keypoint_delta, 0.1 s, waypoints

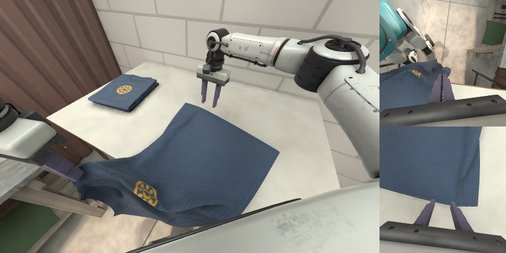R 95 388 498, 0 100 -1, -82 0 58, 50. L -271 293 111, 0 100 -1, -98 0 19, 3. Base. Head -14 49. Camera 478, 0 75 66, 100 0 0

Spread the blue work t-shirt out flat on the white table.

R474550530496501505503500498 L499500499505500499496500501 E504500
